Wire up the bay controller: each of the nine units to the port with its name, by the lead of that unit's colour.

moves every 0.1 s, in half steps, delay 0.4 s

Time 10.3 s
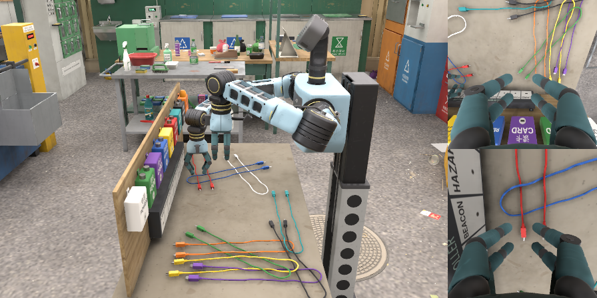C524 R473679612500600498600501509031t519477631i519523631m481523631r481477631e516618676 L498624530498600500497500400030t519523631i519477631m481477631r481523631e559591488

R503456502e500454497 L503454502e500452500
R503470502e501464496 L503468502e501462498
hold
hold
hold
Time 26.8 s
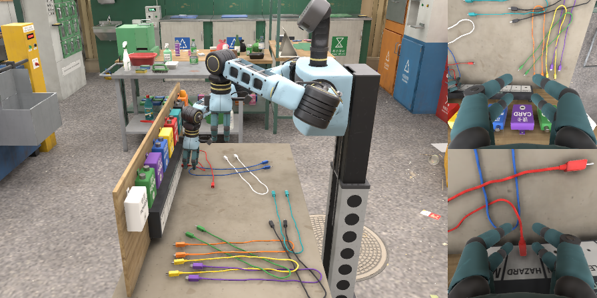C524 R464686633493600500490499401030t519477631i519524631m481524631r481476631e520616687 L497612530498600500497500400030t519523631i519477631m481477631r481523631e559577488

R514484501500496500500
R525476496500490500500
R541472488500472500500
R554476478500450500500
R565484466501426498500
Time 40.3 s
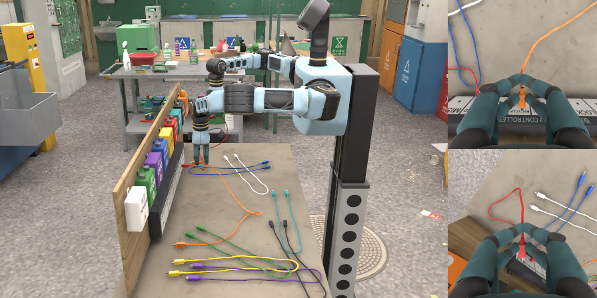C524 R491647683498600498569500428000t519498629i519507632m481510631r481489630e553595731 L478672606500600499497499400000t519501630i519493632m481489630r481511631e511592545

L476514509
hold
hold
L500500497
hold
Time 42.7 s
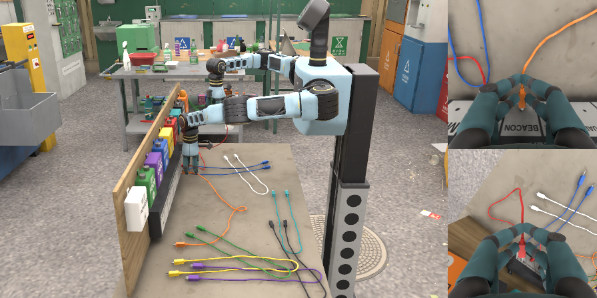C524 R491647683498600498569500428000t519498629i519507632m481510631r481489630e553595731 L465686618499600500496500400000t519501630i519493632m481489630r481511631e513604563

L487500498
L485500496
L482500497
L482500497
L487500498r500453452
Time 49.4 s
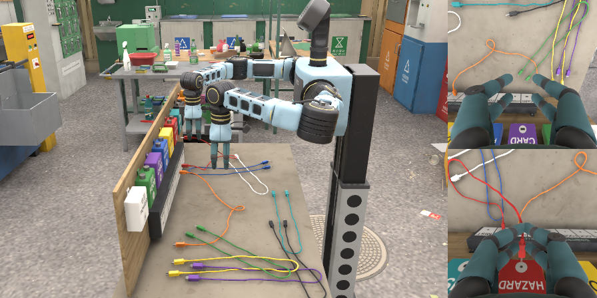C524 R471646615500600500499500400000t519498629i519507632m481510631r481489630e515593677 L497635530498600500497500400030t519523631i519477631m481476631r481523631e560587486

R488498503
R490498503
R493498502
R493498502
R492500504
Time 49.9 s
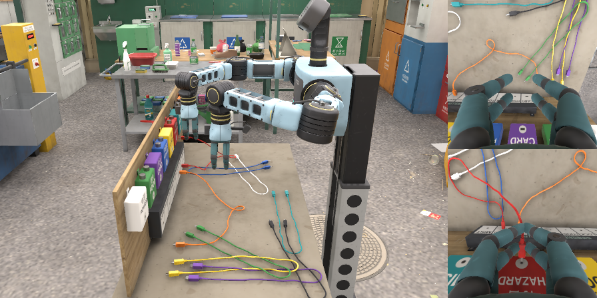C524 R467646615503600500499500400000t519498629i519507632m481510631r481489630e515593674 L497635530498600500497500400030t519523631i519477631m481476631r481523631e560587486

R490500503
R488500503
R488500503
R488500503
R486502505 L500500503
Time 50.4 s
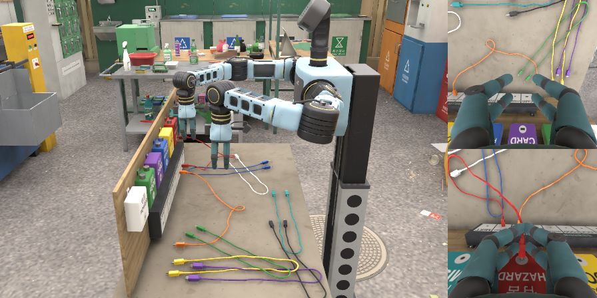C524 R465646615503600500499500400000t519498629i519507632m481510631r481489630e515593672 L497634530498600500497500400030t519523631i519477631m481476631r481523631e560587486

R485502504
R485502504
R486502505
R488502503i500452446
R492502504
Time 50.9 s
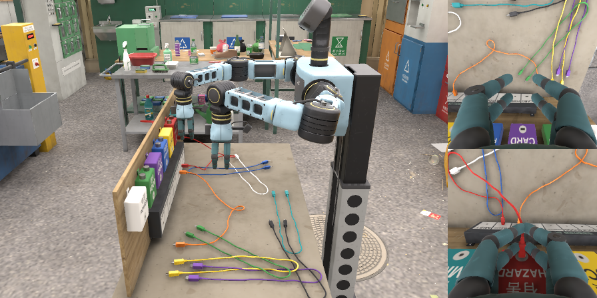C524 R463646615503600500499500400000t519498629i519507632m481510631r481489630e515593670 L497634530498600500497500400030t519523631i519477631m481476631r481523631e560587486

R495500504
R498500503
hold
hold
hold
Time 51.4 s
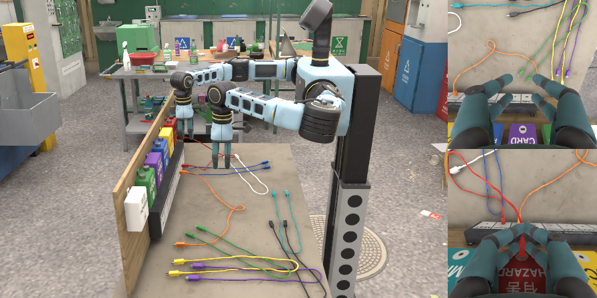C524 R463646615503600500499500400000t519498629i519507632m481510631r481489630e515594669 L498634530498600500497500400030t519523631i519477631m481476631r481523631e560587486

R502500504
R506500502
R508500503
hold
hold
hold
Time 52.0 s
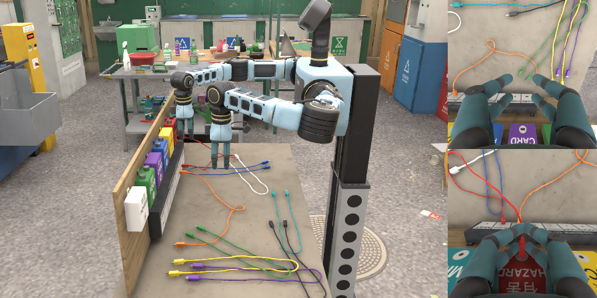C524 R463646615503600500499500400000t519498629i519507632m481510631r481489630e515593671 L497635530498600500497500400030t519523631i519477631m481476631r481523631e560587486

Rt500533471i500452447m500453452r500547454 L502506501500504500500
Rt500523482i500461465m500461468r500538470 L496518499500508500500
Rt500499496i500488490m500487491r500513492 L483546492500516500500
R506498502t500481501i500513499m500510500r500491500 L471572486499524502500
R509496502t500481502i500517501m500513501r500488501 L458604479499534502500e470504510
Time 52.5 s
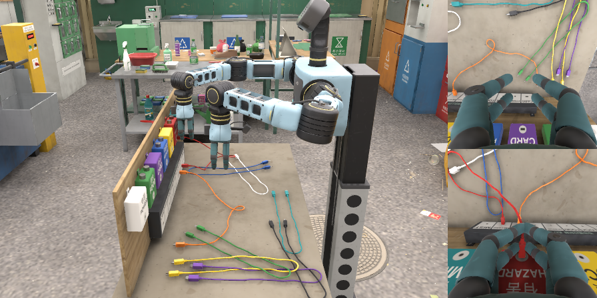C524 R463646615503600500499500400000t519498629i519507632m481510631r481489630e515593672 L497635530498600500496500400030t519523631i519477631m481476631r481523631e560587486

R510490503i500517502m500514501r500487501 L448626473499542502500e455504516
R517480508m500508501r500492501 L440640470499546502500e443508522
R524470515m500502500r500498500 L437644470499548502500e434522528
R537464538 L440642473500550503500
R546460565500500500500r500501500 L450634477500548503500
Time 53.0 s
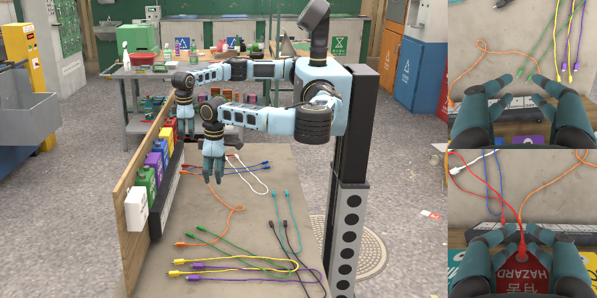C524 R464646615503600500499500400024t519479631i519519631m481521631r481479631e515593672 L489652527498600501477500403030t519523631i519477631m481476631r481523631e556588487

R557466598499500502500 L465614484499542504500
R563474622 L477590488499536504500
R567484640502502501500 L489558494499524504500
R568488646 L497534498499514502500
R568492649 L500514500499506502500
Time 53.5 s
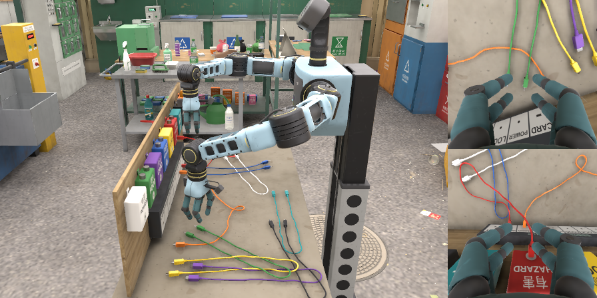C524 R471639625502600499499499400030t519477631i519523631m481524631r481477631e517590686 L477682521500600502445501416030t519523631i519477631m481476631r481523631e542594494

R568492649500502500500
R568494649
R568494649502502501500
R567492648
R564492641
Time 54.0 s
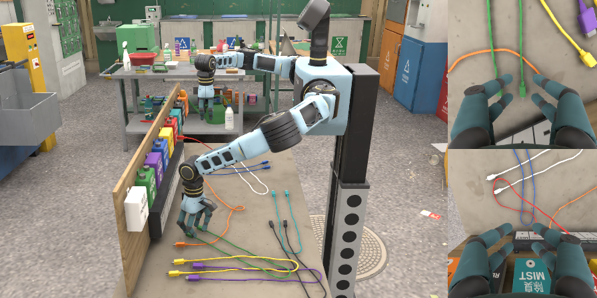C524 R485636655500600499498499400030t519477631i519523631m481524631r481477631e533591715 L475690520499600501436500423030t519523631i519477631m481476631r481523631e539597496

R558494623503500500500
R549496602
R534498571
R520498543
R510498520
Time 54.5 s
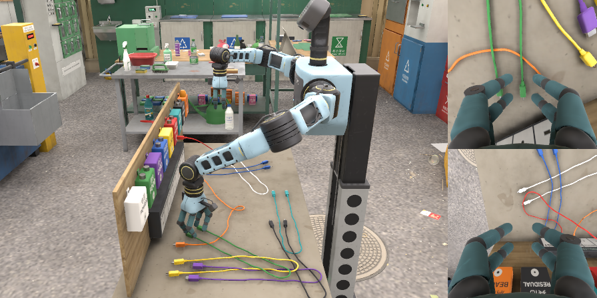C524 R498635686498600499497499400030t519477631i519523631m481524631r481477631e558592733 L475690520499600501436500423030t519523631i519477631m481476631r481523631e539597496

R504498508500500500500
hold
hold
hold
L502516501500496500500t500495500i500505500m500505500r500495500
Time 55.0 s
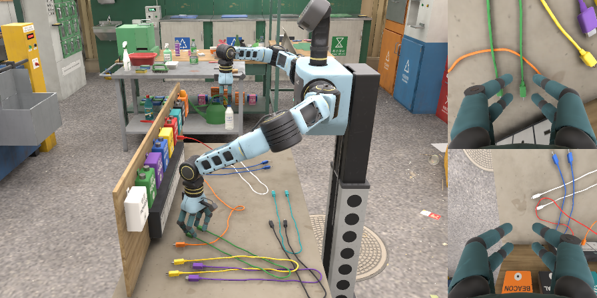C524 R502634696498600500497500400030t519477631i519523631m481524631r481477631e567593736 L475690520499600501436500423030t519523631i519477631m481476631r481523631e539597496

L502532501502492501500
L502540501i500505500m500505500r500495500
L502536501t500495500i500505500m500505500r500495500
L502522501500498500500i500505500m500505500r500495500
L503510500t500495500i500505500m500505500r500495500
Lt500495500i500505500m500505500r500495500
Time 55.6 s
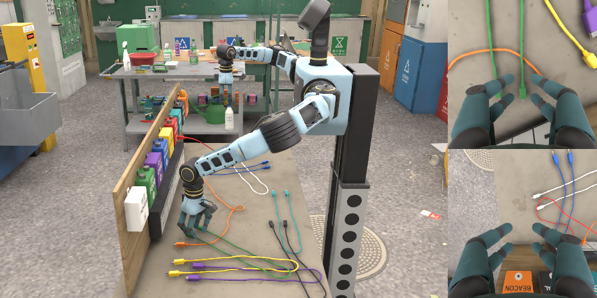C524 R502634696498600500497500400030t519477631i519523631m481524631r481477631e567593736 L475693520498600502438500422022t519519631i519481631m481480631r481520631e538599497

Li500505500m500505500r500495500
Lt500495500i500505500m500503500r500499500
Lt500495500i500505500m500500499
Lt500495500i500505500m500500499
Lt500495500i500505500
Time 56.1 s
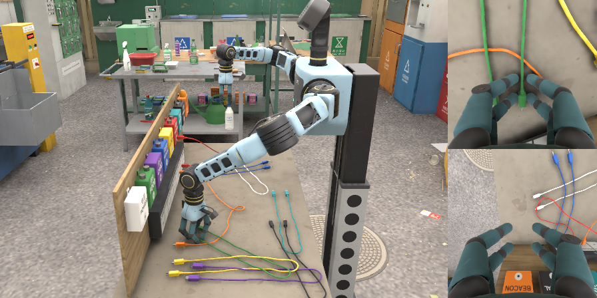C524 R502634696498600500497500400030t519477631i519523631m481524631r481477631e567593736 L475697520499600502439500421007t519512631i519488631m481487632r481513631e537600498

Lt500495500i500506500
L503502500t500494500
Lt500491496i500513494m500511496r500488495
Lt500475484i500535475m500534480r500465479
Lt500464471i500548452m500547459r500453458
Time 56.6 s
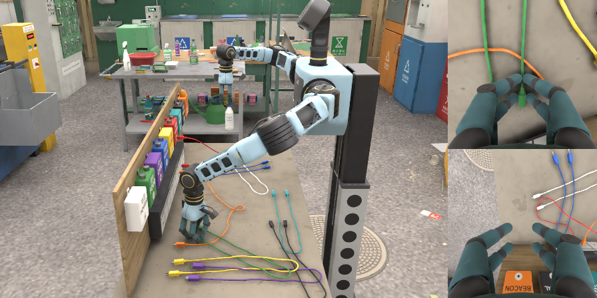C524 R502634696498600500497500400030t519477631i519523631m481524631r481477631e567593736 L475697520499600501439500421000t519508632i519492632m481486631r481514632e537600498

Lt500461467i500550445m500549452r500451451
L503496500
L503486500t500464470i500547447
L503472500
L503462500
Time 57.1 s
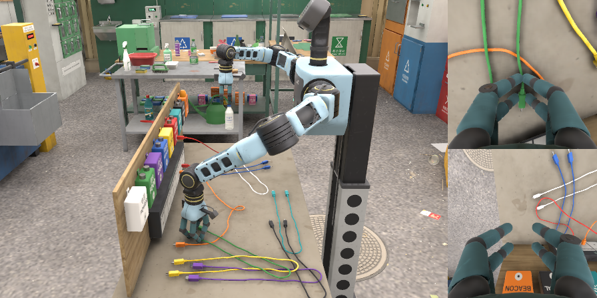C524 R502634696498600500497500400030t519477631i519523631m481524631r481477631e567593736 L475697520499600501439500421000t519505631i519495631m481489630r481511631e537600498

L503458500
L500460500
R503500500 L500470500
L500482500
hold
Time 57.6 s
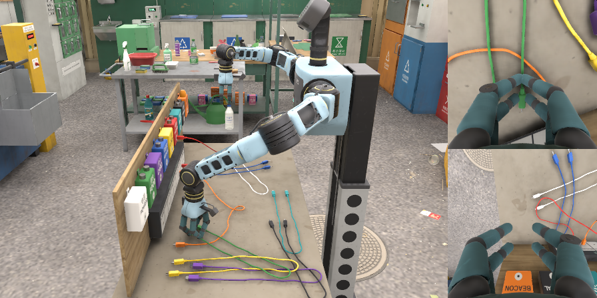C524 R502634696498600500497500400030t519477631i519523631m481524631r481477631e567593736 L476693520498600502439500421000t518503630i519495631m481489630r481511631e539598496

L503496500
hold
hold
hold
hold
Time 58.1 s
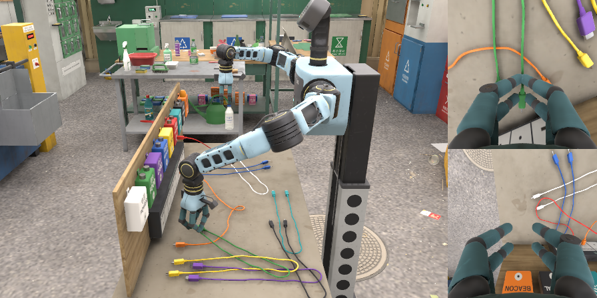C524 R502635696498600500497500400030t519477631i519523631m481524631r481477631e567593736 L475688520498600502439500421000t518503630i519495631m481489630r481511631e540596495

hold
hold
hold
L501500498
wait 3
L502490497499496502500
L503478492500492500500
L503454482498482499500
L503426470498472499500
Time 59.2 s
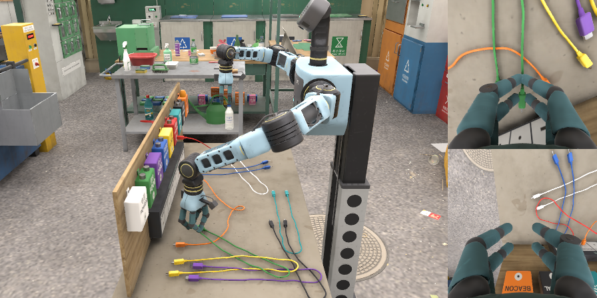C524 R502635696498600500497500400030t519477631i519523631m481524631r481477631e567593736 L475688520499600502439500421000t518503630i519495631m481489630r481511631e540596495

L501396458498458496500
L500376450498450496500e529462484
L499364444498444493500
L495362444498444493500
L484378451499448494500
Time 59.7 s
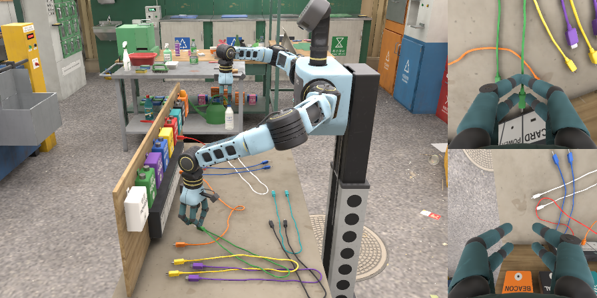C524 R502635696498600500497500400030t519477631i519523631m481524631r481477631e567593736 L475674514499600500456500410000t518503630i519495631m481489630r481511631e544593492

L473402460498458496500
L464436475498470496500
L458464486500482497500
L466486495
L478496499
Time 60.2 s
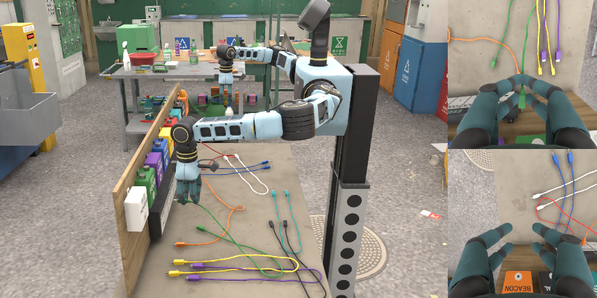C524 R502634696498600500497500400030t519477631i519523631m481524631r481477631e567593736 L473650504502600500489500401000t518503630i519495631m481489630r481511631e547586491

L492500501
hold
L502500501499500502500
hold
hold
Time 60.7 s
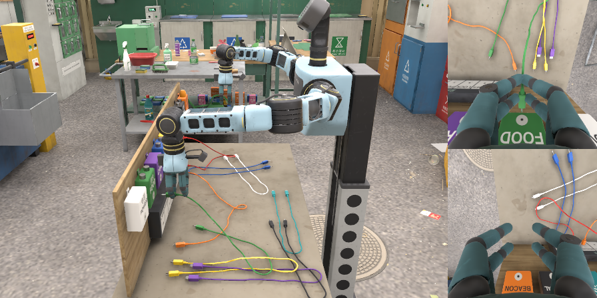C524 R502635696498600500497500400030t519477631i519523631m481524631r481477631e567593736 L466646502504600500497500400000t518503630i519495631m481489630r481511631e541585495

L503498500
L497498500
L486498502
L479498502
L479498502
L484500501
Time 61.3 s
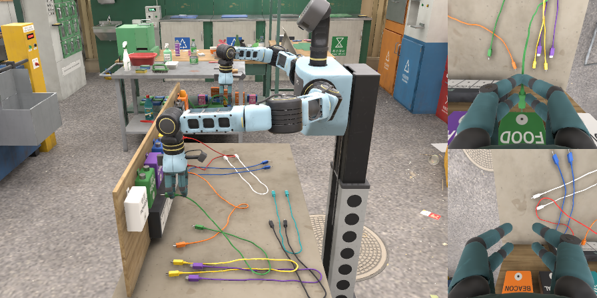C524 R502635696498600500497500400030t519477631i519523631m481524631r481477631e567593736 L466646502503600500497500400000t518503630i519495631m481489630r481511631e540585496

L490500500
L492498501499500502500
L493498500
L492498501
L492500501
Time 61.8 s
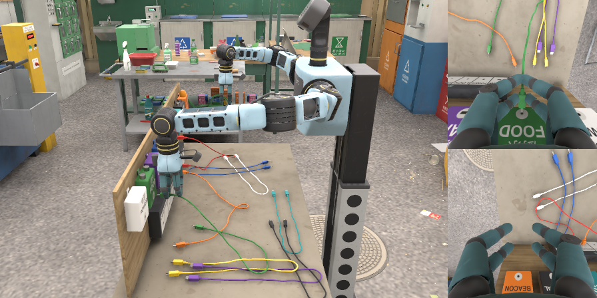C524 R502635696498600500497500400030t519477631i519523631m481524631r481477631e567593736 L461646502504600500497500400000t518503630i519495631m481489630r481511631e536585499

L489500502
L489500502
L487500500
L487498500
L486498502
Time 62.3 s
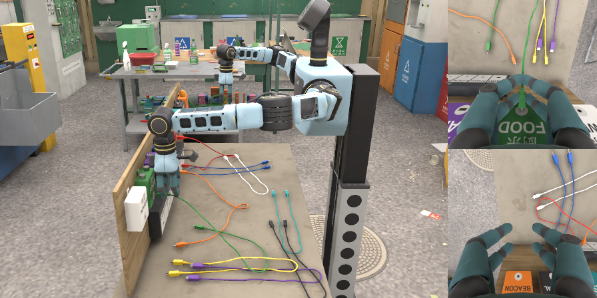C524 R502634696498600500497500400030t519477631i519523631m481524631r481477631e567593736 L460646502503600499497500400000t518503630i519495631m481489630r481511631e534585501

L483500502
L483502502t500465471
L486500502
L493498500
L497498500
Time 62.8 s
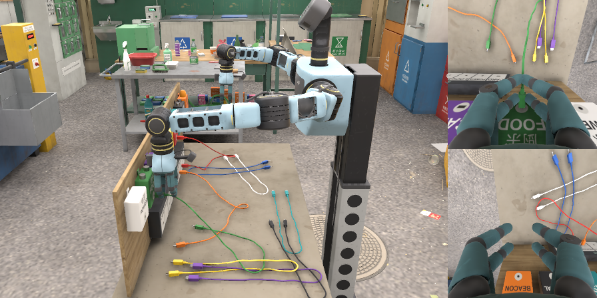C524 R503634696498600500497500400030t519477631i519523631m481524631r481477631e567593736 L458646502504600499497500400000t518503630i519495631m481489630r481511631e532585503

L500496500
hold
hold
hold
L502496501
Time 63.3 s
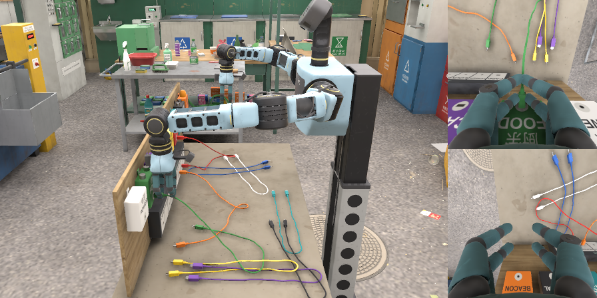C524 R502634696498600500497500400030t519477631i519523631m481524631r481477631e567593736 L457646502504600499497499400000t518503630i519495631m481489630r481511631e531585503

L506496502
hold
hold
hold
L504496501t500466471i500547448m500547453r500452452
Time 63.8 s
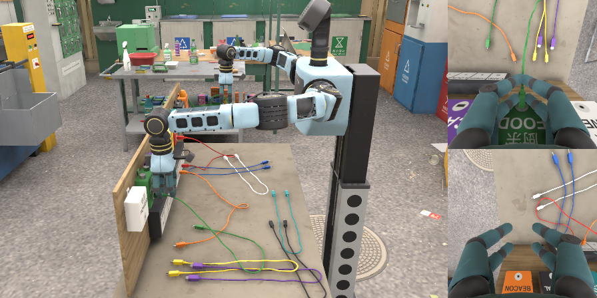C524 R502635696498600500497500400030t519477631i519523631m481524631r481477631e567593736 L458646502503600499497499400000t518503630i519495631m481489630r481511631e532585502

Lt500476482i500538466m500539469r500460468
Lt500499496i500510491m500514492r500486492
Lt500517501i500485499m500491500r500509500
Lt500518502i500482501m500488501r500513501
Lm500487500r500514500
Lm500492501r500508501
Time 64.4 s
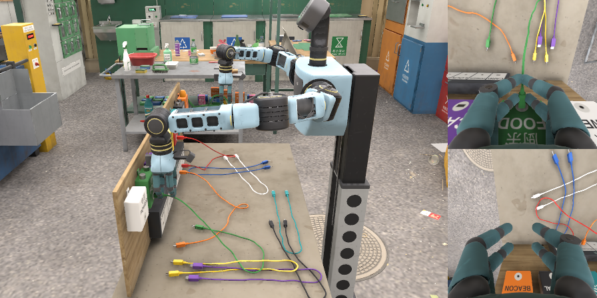C524 R502635696498600500497500400030t519477631i519523631m481524631r481477631e567593736 L458646502503600499497499400000t518506629i519495629m481488630r481512631e533585502

L503500500m500497500r500502500
Li500498500
Lm500501500
hold
L507494500
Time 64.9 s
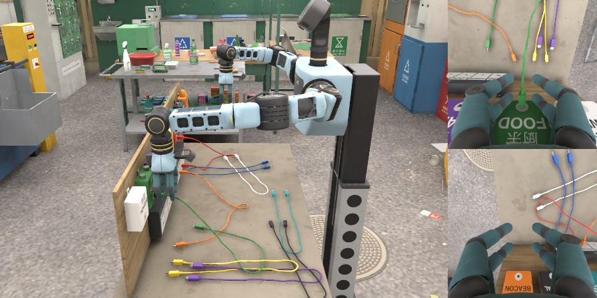C524 R502634696498600500497500400030t519477631i519523631m481524631r481477631e567593736 L458646502503600499497499400029t518523631i519478631m481476631r481524631e533585502

L509488502
L518478506
L529470514500502500500
L548466533500504500500
L561472556502508501500
L571500578502512501500e547496468
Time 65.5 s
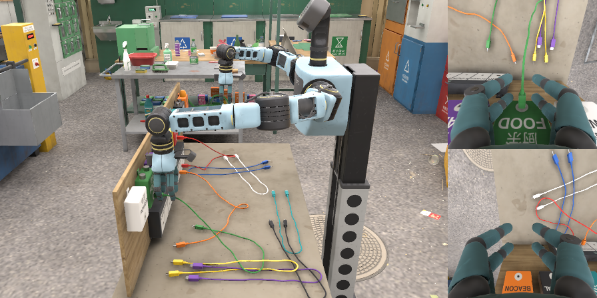C524 R502635696498600500497500400030t519477631i519523631m481524631r481477631e567593736 L459645502503600499497499400030t518523631i519477631m481477631r481524631e534584501

L574534591502514501500e538506473
L570576590502516501500e524518481
L562608581502516501500e511528488
L551634568503518502500e501528496
L545646554503518502500e488536503
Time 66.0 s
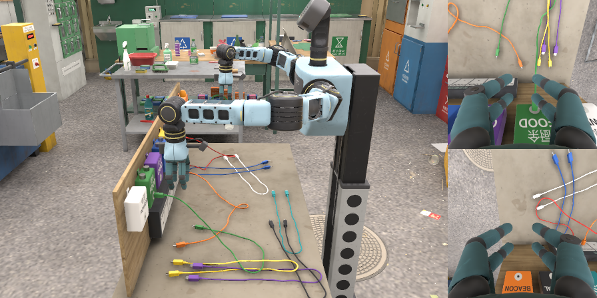C524 R502634696498600500497500400030t519477631i519523631m481524631r481477631e567593736 L469641513501600499492499400030t518523631i519477631m481477631r481524631e544583494

L538648543503516502500e482538507
L532642534503516502500e476540512
L522622524503514502500e472532517
L516598515503512502500
L510566507500508503500
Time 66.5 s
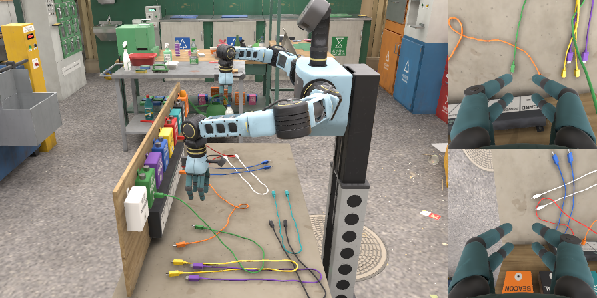C524 R502635696498600500497500400030t519477631i519523631m481524631r481477631e567593736 L480666528500600499479499402030t518523631i519477631m481477631r481524631e544590493

L506538502500506503500
hold
hold
hold
hold
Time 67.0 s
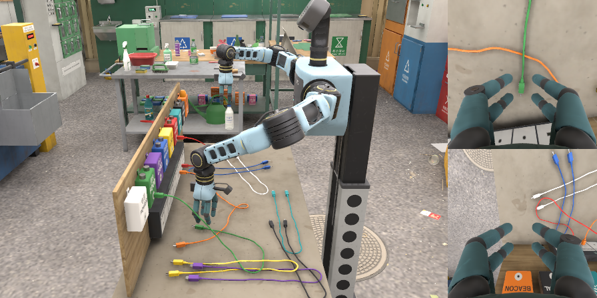C524 R502635696498600500497500400030t519477631i519523631m481524631r481477631e567593736 L484689533499600500471500404030t518523631i519477631m481477631r481524631e540595495

L503518500500506500500t500494500i500505500m500505500r500495500
L503534500500512500500
L503542500500512500500t500494500i500505500m500505500r500495500
L503536500t500494500i500505500m500505500r500495500
L503522500t500494500i500505500m500505500r500495500
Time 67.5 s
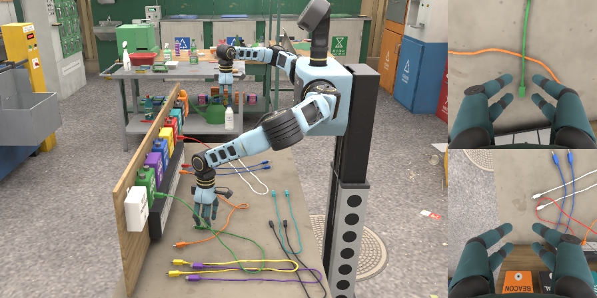C524 R502635696498600500497500400030t519477631i519523631m481524631r481477631e567593736 L484690533498600500469500405028t518522631i519478631m481478631r481523631e539596496

L503510500t500494500i500505500m500505500r500495500
Lt500494500i500505500m500505500r500495500
Lt500494500i500505500m500505500r500495500
Lt500494500i500505500m500501500r500499500
Li500505500m500499500
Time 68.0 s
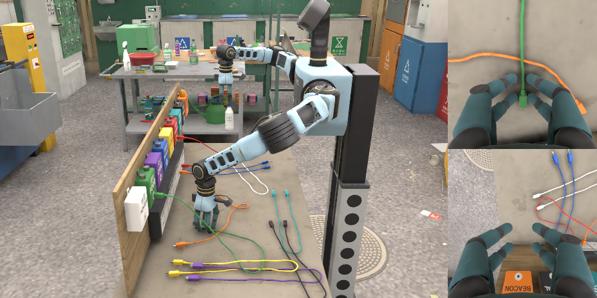C524 R502635696498600500497500400030t519477631i519523631m481524631r481477631e567593736 L484697533498600500464500407010t518512631i519485631m481485631r481515631e537598497

Lt500494500i500505500
Lt500494499i500506499
Li500507499
Lt500489495i500515493m500514495r500486495
Lt500475483i500536475m500536478r500465478
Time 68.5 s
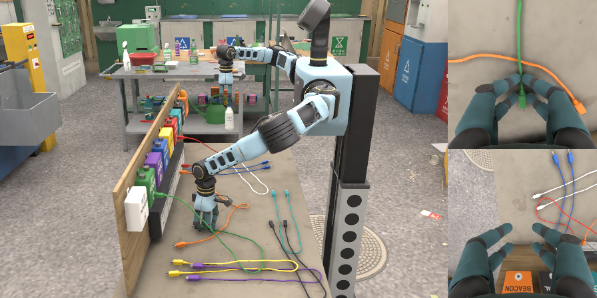C524 R502635696498600500497500400030t519477631i519523631m481524631r481477631e567593736 L484697533498600500464500407000t518506632i519490632m481486632r481514632e537598497

Lt500463470i500549453m500548458r500453458
L503504500t500461466i500550446m500549451r500452451
hold
L501496498t501465469i500548448
L501486498
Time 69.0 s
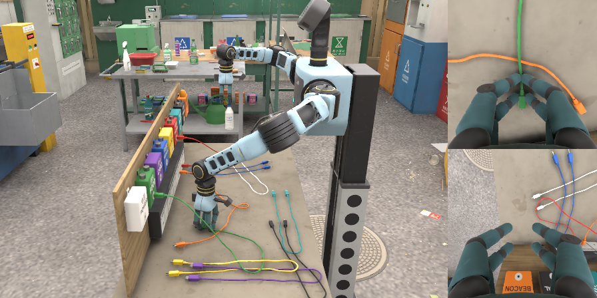C524 R502635696498600500497500400030t519477631i519523631m481524631r481477631e567593736 L484697533498600500464500407000t518505632i519491632m481489631r481511631e537598497

L501474498
L501462498
L503458500
L503460500
L502470501
